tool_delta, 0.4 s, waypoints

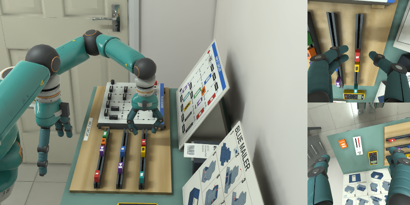R -229 626 808, 0 100 0, 16 0 99, 126, tips 0 -75 146, 12 74 147, -12 74 147. L -18 842 1206, 0 100 -1, 100 0 -1, 45, tips 0 32 145, 12 -30 146, -12 -31 147. Base. Camera 931, 1 52 85, 100 -2 0

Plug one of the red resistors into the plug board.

R500500500 L473498508500499500501t500500500i500500500m500500500 B500500500
